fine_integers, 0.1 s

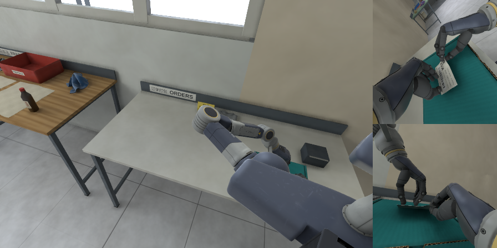R 391 129 136, 71 49 -50, 63 -12 77, 0, tips 16 38 123, 21 48 125, 4 50 125, -13 47 122, -27 49 109. L 410 208 132, 7 -2 -100, -50 86 -6, 22, tips 15 -28 124, 21 -65 126, 4 -65 125, -13 -66 122, -27 -68 109. Base. Camera -363 179 923, 57 48 -66, 67 -74 4
39101,12852,13552,16688,19008,14125,0,1577,3832,12350,2101,4828,12478,432,4989,12531,-1288,4652,12181,-2731,4941,10883,40997,20826,13150,-8075,29748,-635,2209,1493,-2796,12425,2119,-6483,12567,397,-6526,12509,-1275,-6582,12161,-2717,-6780,10905,0,0,0

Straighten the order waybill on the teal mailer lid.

39092,12850,13565,16687,19008,14126,45,1653,4731,12048,2021,4176,12204,469,4716,12364,-1288,4646,12182,-2729,4963,10876,40832,20773,12680,-8076,29753,-637,2243,1503,-2818,12422,2117,-6490,12566,400,-6533,12506,-1273,-6589,12158,-2725,-6796,10907,-7,-6,-4
